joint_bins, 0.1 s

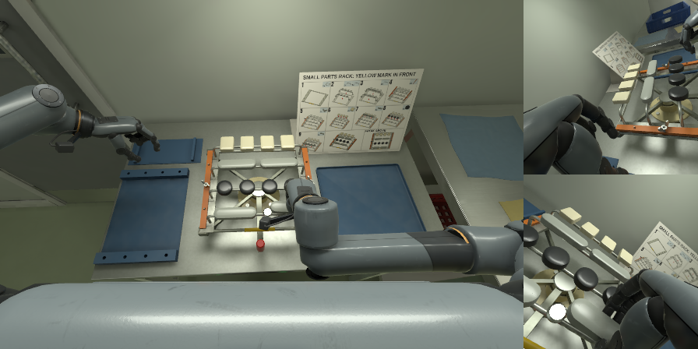R joints 26 55 -84 139 -7 -88 96, 353 -82 179, 1 -1 -100, 100 -4 1, 27, tips 16 23 124, 25 67 124, 6 67 125, -13 41 59. L joints 17 85 -32 104 123 -48 -45, 494 322 231, -12 -23 -97, -64 76 -11, 24, tips 17 -18 124, 26 -74 125, 6 -44 75, -13 -40 66. Torso joints 869. Base. Head 0 60. Camera 117 1 752, 50 0 -87, 0 -100 0

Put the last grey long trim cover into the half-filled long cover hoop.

128 127 127 127 127 132 126 34 128 128 128 128 128 128 128 128 128 128 128 128 128 128 128 128 128 128 128 64 128 128 128 128 128 128 128 128 128 128 128 128 128 128 128 128 128 128
